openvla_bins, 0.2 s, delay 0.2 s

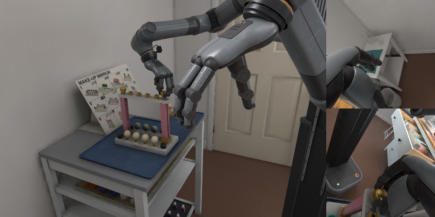R 4 -64 958, 4 92 39, 67 27 -69, 19, tips 16 28 123, 25 63 124, 6 64 125, -14 43 56. L 85 -2 381, 4 92 38, 96 -14 24, 96, tips 17 13 122, 29 -106 123, 6 -107 125, -18 -107 121. Camera 1346, -4 -92 -38

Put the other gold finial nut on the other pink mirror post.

128 129 128 130 203 160 5 129 133 126 128 124 127 128 125 127 128 128 124 128 128 128 128 128 128 255 128 128 128 128 128 128 128 128 128 128 128 128
